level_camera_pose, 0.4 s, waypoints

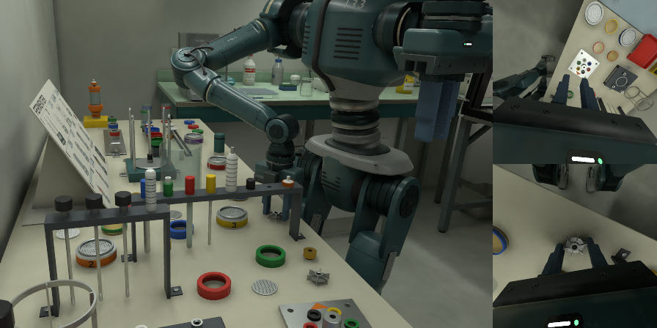R 94 432 930, 0 100 1, 82 0 -58, 43. L 242 117 518, 1 100 -1, -84 0 -54, 22. Base. Camera 449, 2 32 95, 100 -5 0
R523608483500600501582500442043 L560529380501600499416500446022 B500500500

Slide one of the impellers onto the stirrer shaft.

R520587485500600500577500436033
